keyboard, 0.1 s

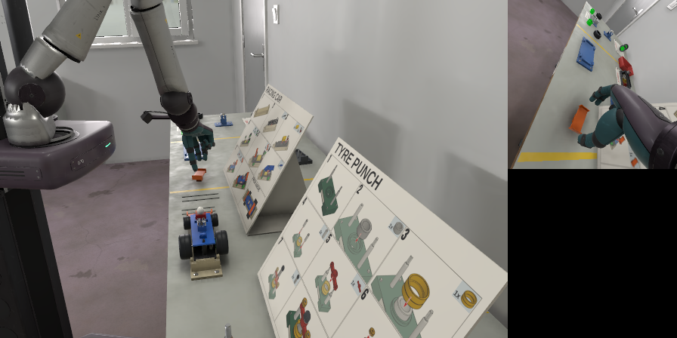R -175 422 1188, 14 99 -1, 12 0 99, 72, tips 15 4 124, 24 90 125, 6 90 126, -10 41 66, -21 39 59. Base. Camera 482, -1 35 93, 100 3 0

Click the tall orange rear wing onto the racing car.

> f5
